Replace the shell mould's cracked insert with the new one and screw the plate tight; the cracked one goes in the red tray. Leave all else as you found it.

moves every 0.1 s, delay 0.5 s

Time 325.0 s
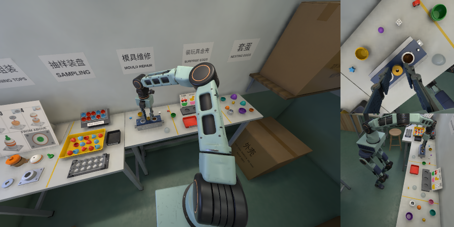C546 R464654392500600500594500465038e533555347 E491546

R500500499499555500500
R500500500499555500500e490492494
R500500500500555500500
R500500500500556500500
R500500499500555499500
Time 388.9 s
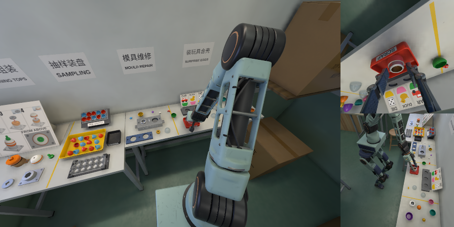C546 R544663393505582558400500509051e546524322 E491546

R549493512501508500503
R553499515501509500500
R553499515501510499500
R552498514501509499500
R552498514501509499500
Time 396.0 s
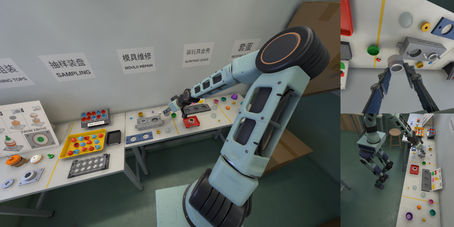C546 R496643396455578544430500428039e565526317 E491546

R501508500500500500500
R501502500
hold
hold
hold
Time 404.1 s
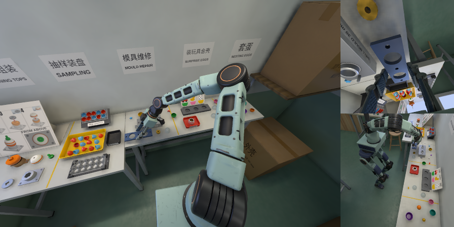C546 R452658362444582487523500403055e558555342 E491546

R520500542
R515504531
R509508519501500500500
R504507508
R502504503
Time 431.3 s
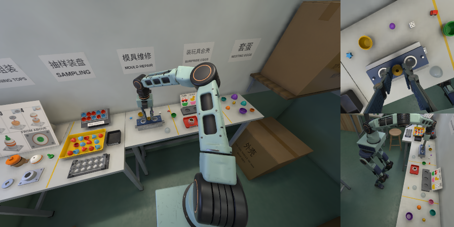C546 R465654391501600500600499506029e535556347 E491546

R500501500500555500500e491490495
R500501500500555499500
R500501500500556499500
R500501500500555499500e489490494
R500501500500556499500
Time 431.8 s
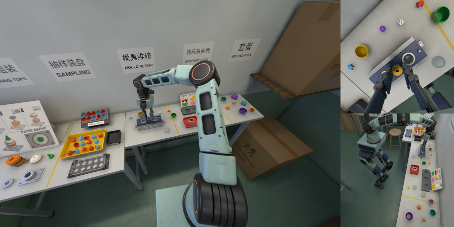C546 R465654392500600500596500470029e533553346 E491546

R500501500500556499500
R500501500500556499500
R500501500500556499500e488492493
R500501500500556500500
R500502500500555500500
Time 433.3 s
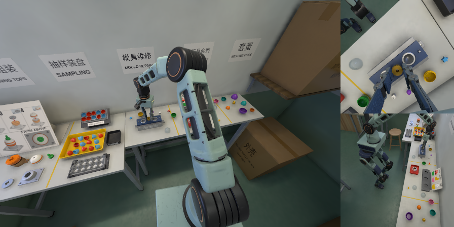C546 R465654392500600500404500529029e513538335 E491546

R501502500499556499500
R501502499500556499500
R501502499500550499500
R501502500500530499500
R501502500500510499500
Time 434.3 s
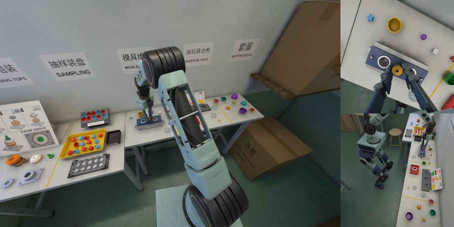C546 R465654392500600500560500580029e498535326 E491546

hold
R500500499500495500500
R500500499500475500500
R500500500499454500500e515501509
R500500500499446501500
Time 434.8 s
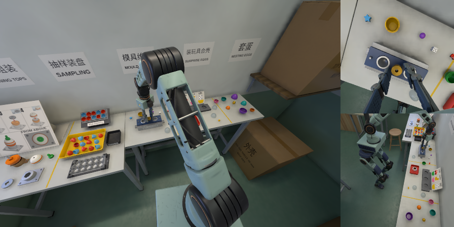C546 R465654392500600500561500579038e498536326 E491546

R500500501500445501500
R499500500500444501500
R499500500500445500500
R500500500500445500500
R500499500499444500500e518504509
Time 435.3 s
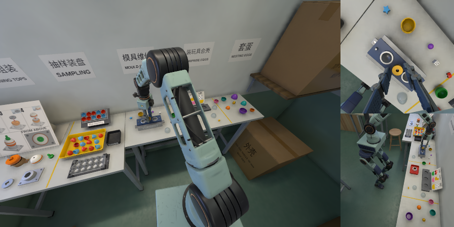C546 R465654391501600500519500598038e501536328 E491546

R501499500499445501500
R500500500500445501500
R500501499500445500500
R500500500500445500500
R500500501499445500500
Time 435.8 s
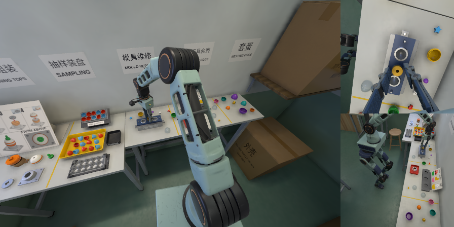C546 R465654391501600500425500566038e508537332 E491546

R500500500499445501500e516510510
R499500500500445501500
R500500500500445501500
R500500500500444500500
R501500500500444500500e514512509
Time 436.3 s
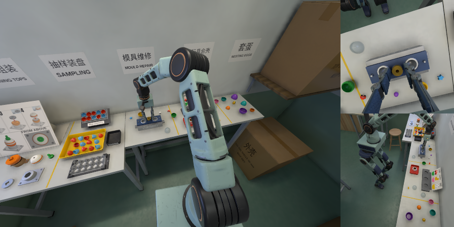C546 R465654391501600500405501468038e516540336 E492546

R500500500500445500500
R500500500500445500500
R499500500500444501500
R500500500500444501500
R500500500500444500500e511513507
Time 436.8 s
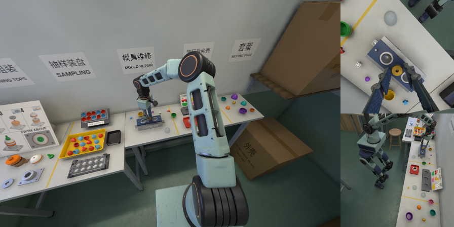C546 R465654391500600500480500402038e524544341 E491546

R500500500500445500500
R500500500500444500500
R500500500500449500500
R499500500500470500500
hold
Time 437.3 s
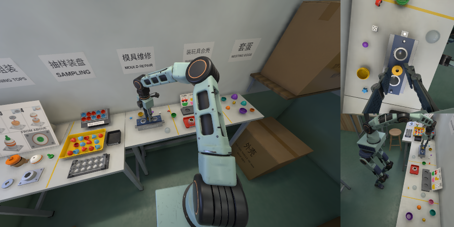C546 R465654391500600500575500433038e530550344 E491546

R501500500500499500500
R501500500500500500483
R500500500e503503501
hold
hold
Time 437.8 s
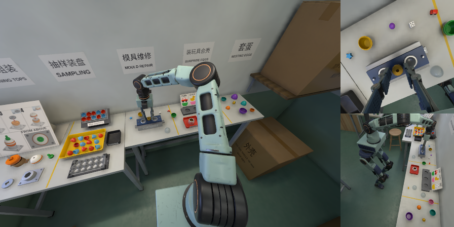C546 R465654392501600500600499506038e534555347 E491546

hold
hold
R500501500500505500500
R500501500500525500500
R500501500500546500500
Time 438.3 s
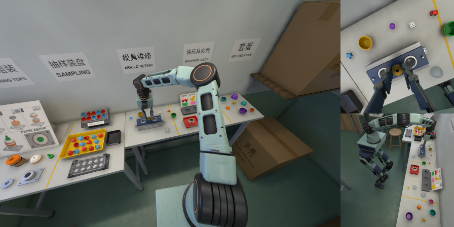C546 R465654392501600500600499506029e535556347 E491546

R500501499500555500500
R500501499500556500500e491490495
R500501499499555500500
R500501500499556499500
R500501500500556499500
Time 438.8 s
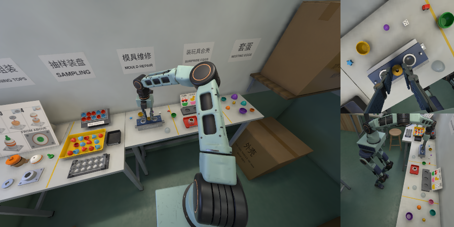C546 R465654392500600500598500481028e534555347 E491546

R500502499500555499500e488490494
R500502500500556499500
R500502500500555499500
R500502500500556499500
R500502500500555500500e488493494
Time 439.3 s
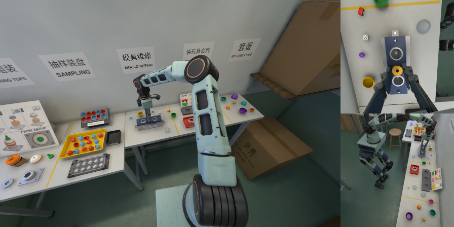C546 R465654392500600500533500406028e529548344 E491546

R500502500500555500500
R500502500500556499500
R500502500500556499500
R500502500500555499500
R500502500500555499500e487496494
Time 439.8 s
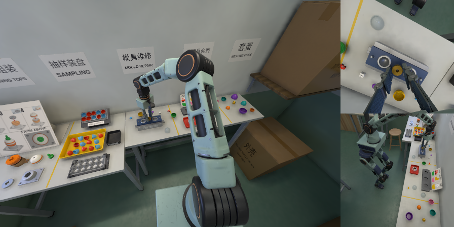C546 R465654392500600500435500424028e522543340 E491546

R500502500500555499500
R501502500500556499500
R501502500500556499500
R501502500500555499500
R501502500500555499500
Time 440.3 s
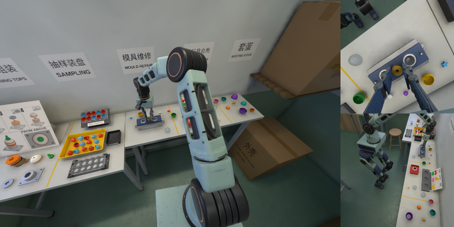C546 R465654392500600500402500518028e514539335 E491546

R501502500500556498500e485499493
R501502500500556498500
R501503500500555499500
R501502500500550499500
R501502500500530499500
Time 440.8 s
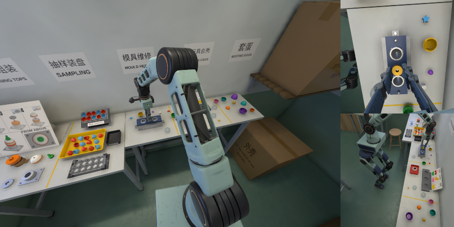C546 R465654392499600500466500594028e507536331 E491546

R501502499500510499500
hold
hold
R501502499500499500510
hold
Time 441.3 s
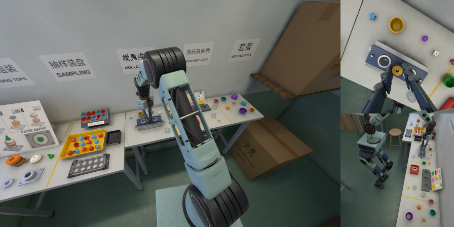C546 R465654392500600500559500581028e499536327 E491546

R501502500
hold
R500500500500494499500
R500500500500474500500
R500500500499455500500
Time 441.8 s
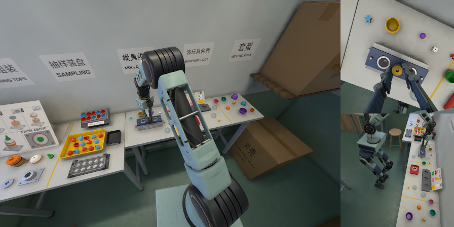C546 R465654391500600500562500579032e498536326 E491546

R500500500499446500500e517502509
R499500500500445501500
R500500500500444501500
R500500500500444501500
R500500500500445500500
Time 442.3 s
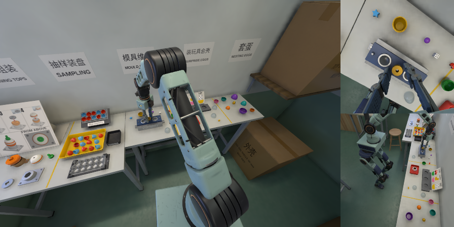C546 R465655392500600500539500592038e499536327 E492546

R500500500500445500500
R499500500499445500500e517506510
R500500500499445500500
R500500501499444501500
R500500499500445501500
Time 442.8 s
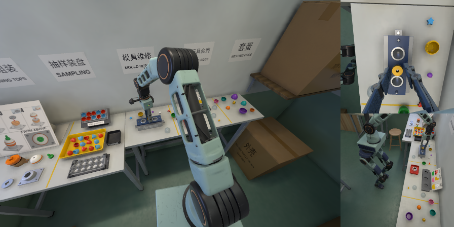C546 R465655391500600500440500580038e507537332 E492546

R500500500500445501500
R500500500500445500500
R500500500500445500500e515510509
R500500499499445500500
R500500501500444501500
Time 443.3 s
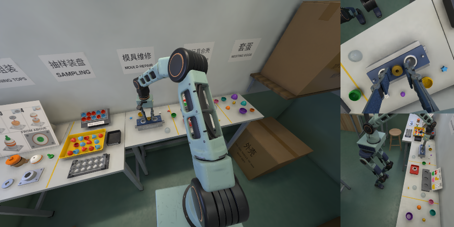C546 R465655392500600500401500488038e515540336 E491546

R499500501500445501500
R500500500500445500500
R500500500500445500500e513512508
R500500500500445500500
R501500500500444500500
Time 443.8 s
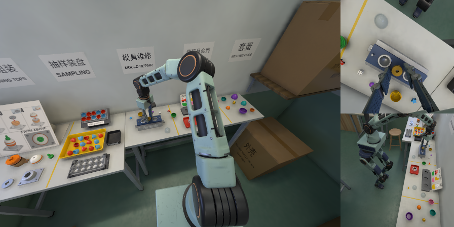C546 R465655391501600500460500408038e523544340 E491546

R500500500500445500500
R500500500500444501500e511513506
R500500500500444501500
R500500500500450500500
R499500499500469500500
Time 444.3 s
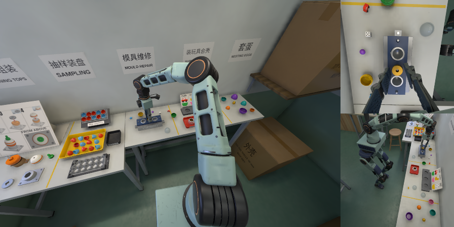C546 R465655391501600500559500419038e530550344 E491546

hold
R501500500
R500500500500501500483
R500500500
hold
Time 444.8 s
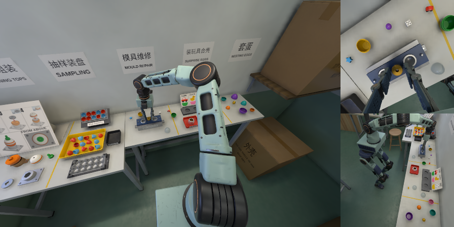C546 R465654391500600500600500503038e535555347 E491546

hold
hold
hold
R500500500500505500500
R500500500500525500500e497498500
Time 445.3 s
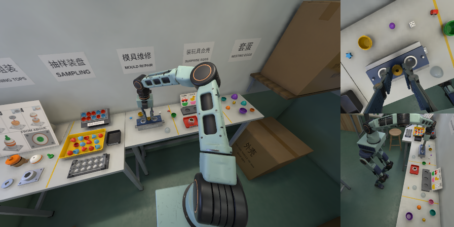C546 R465654391500600500600500506029e535556347 E491546

R500500500500545500500
R500500500500554500500
R500501500500556499500
R500501500500555499500e490490495
R500501500500556499500
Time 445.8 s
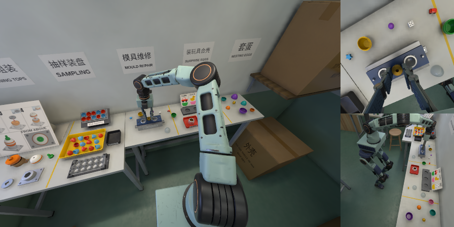C546 R465654391500600500600500498029e535555347 E491546

R500501500500556499500
R500501500499555499500
R500501500499556500500
R500501500500556500500e489492494
R500501500500556499500
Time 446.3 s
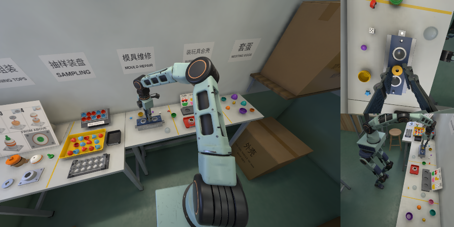C546 R465655392500600500552500414029e530550345 E492546

R500501500500555499500
R500501499500555499500
R500501499500555499500
R500501499500556499500e487494493
R500502499500555499500
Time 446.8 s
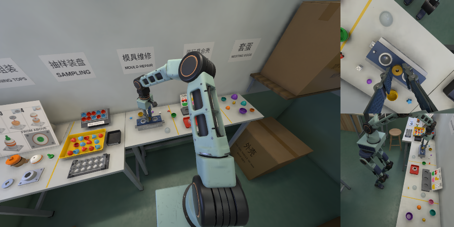C546 R465655392500600500451500413029e524544341 E491546

R500502499500555499500
R500502499500555499500
R500502499500556499500
R500502499500555499500e485497493
R500502499499555499500
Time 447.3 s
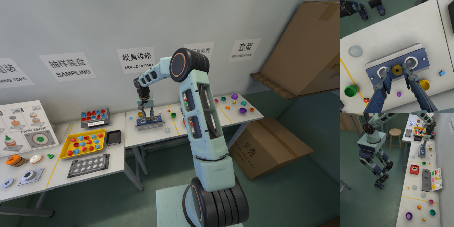C546 R465654392500600500400500498029e517540337 E492546

R500502499499556499500
R500502499500556499500
R500502499500555499500
R500502500500555499500e486501494
R501502500499550499500
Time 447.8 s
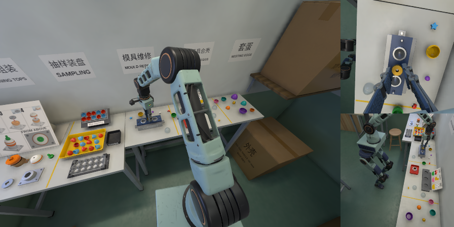C546 R465654392500600500448500585029e509537332 E491546

R501502500500530499500
R501502500500511499500
hold
hold
R501502500500499500510
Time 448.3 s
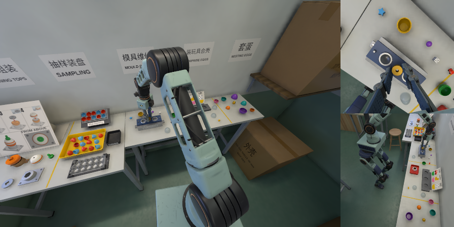C546 R465654392500600500546500589029e501536328 E491546

R501502500500499500509
hold
hold
R499500499500494499500
R499500500500474500500
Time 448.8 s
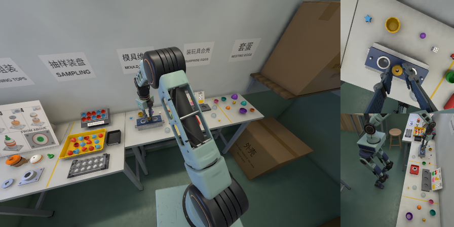C546 R465654392500600500562500579029e499536327 E491546

R499500500500455500500
R501499500500446500500
R500500500499444500500
R500500500499444501500e518503511
R500500501500444501500
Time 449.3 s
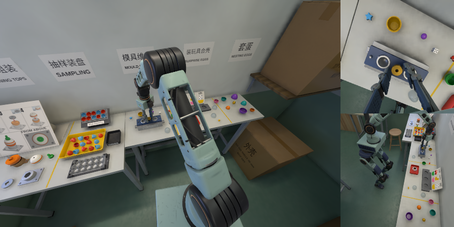C546 R465655391501600500555500584038e499536327 E491546

R501499500500444501500
R499500499500445500500
R500500500500445500500
R500500500499445500500e517507510
R500500500499444500500
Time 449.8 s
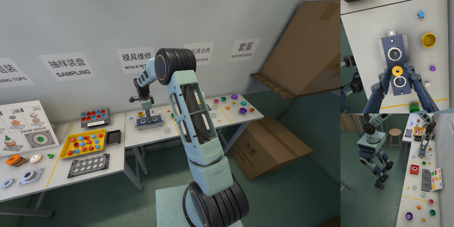C546 R465655391500600500458500591038e506537331 E492546

R500500501500445501500
R500500500500444501500
R500500500500444500500
R500500500500445500500e514510509
R500500500499445500500
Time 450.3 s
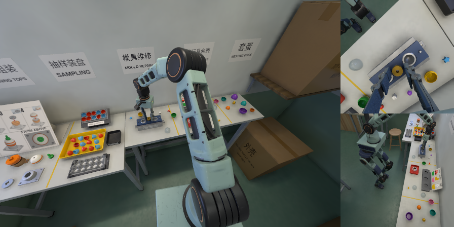C546 R465655391501600500400501510038e514539335 E491546

R500500500499445500500
R499500500500445501500
R500500500500444501500
R501500500500444500500e514513508
R500500500500445500500
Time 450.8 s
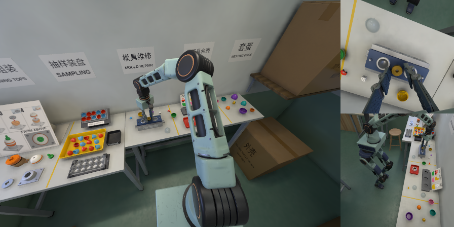C546 R465655391501600500442500419038e522543340 E492546

R500500500500445501500
R500500500500445501500
R500500500500444500500
R500501500500445500500e509514507
R500500501500450500500
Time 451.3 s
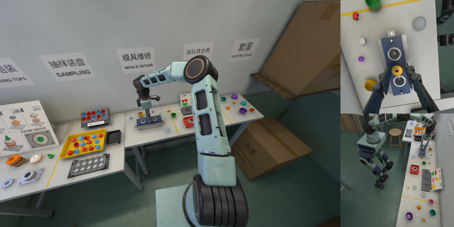C546 R465655391501600500541500409038e529549344 E491546

R500500500500469500500
hold
hold
R500500501500500500480
hold
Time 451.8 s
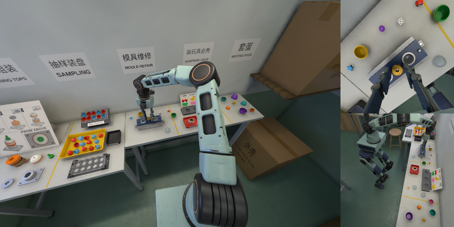C546 R465655391500600500599499489038e534555347 E492546

hold
hold
hold
hold
R500500499500506500500
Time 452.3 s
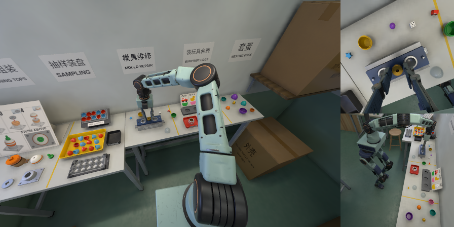C546 R465655392501600500600499507030e535557348 E491546

R500501499500525500500
R500501499500543500500e495492496
R500501499500551500500
R500501499500552500500
R500501499500553500500e491489495
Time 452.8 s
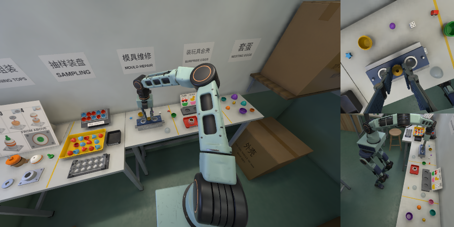C546 R465655392501600500600499505028e535557348 E491546

R499501499500553499500
R499501499500553499500
R499501499500553500500e490490494
R499501500500553500500
R499501500500553500500
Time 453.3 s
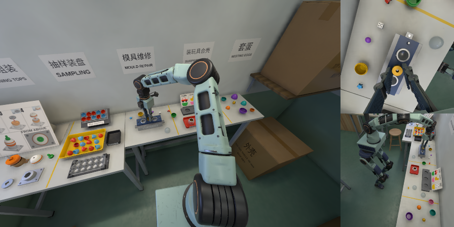C546 R465655392500600500571500430028e532552345 E491546

R499502500500553499500
R499502500500552499500e488493494
R500502500500553500500
R500502500500553500500
R500502500500552499500
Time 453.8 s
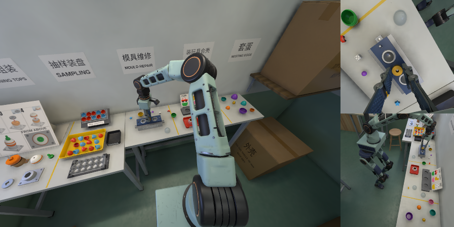C546 R465655392500600500479500402028e526546342 E491546

R500502500500553499500
R500502500500554499500e487495493
R500502500500554499500
R500502500500553499500
R501502500500553499500
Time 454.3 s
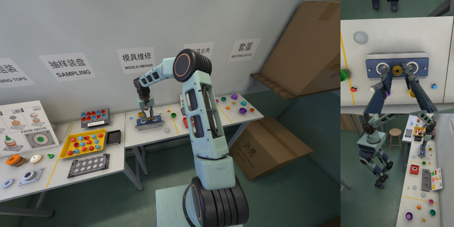C546 R465655392500600500407500463028e519541338 E491546

R501502500500552499500
R501502500500553499500e486499494
R501502500499553498500
R501502500499554499500
R501502499500554499500
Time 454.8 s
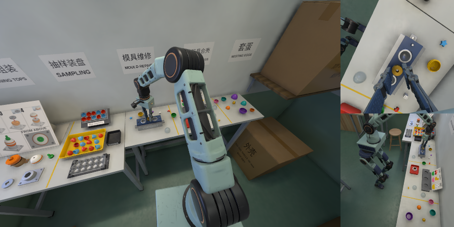C546 R465655392499600500419500559028e512538334 E491546

R501502499501550499500
R500500500500498500500
hold
hold
hold
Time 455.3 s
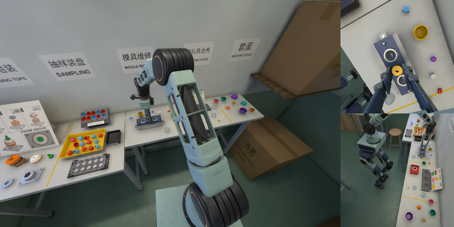C546 R465655392500600500505500600029e504536330 E491546

hold
R500500500500499500513
hold
hold
hold
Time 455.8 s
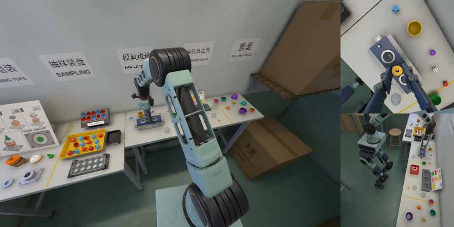C546 R465655392500600500513500599029e502536329 E491546

R500500500500500500508
R500492500
R500480500500500500522
R502470497503500502500
R504466492508500504533
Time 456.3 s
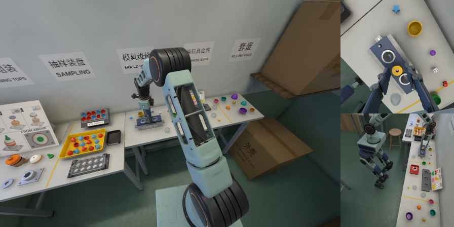C546 R465655392500600500512500599042e502536329 E491546

R507469488512500506500
R508475486514500508526
R508480485514500508500
R508481485515500508531
R508482485515500508500
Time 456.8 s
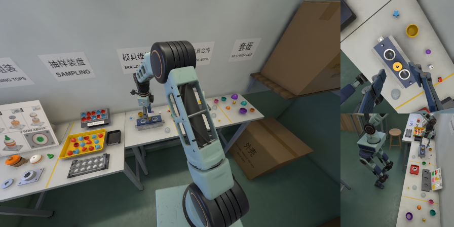C546 R465645391498600503513497599074e504531325 E492546

R509482485514500508517
R507485488512500507500
R505488490509500505508
R503492494506500503500
R502496497503500502500
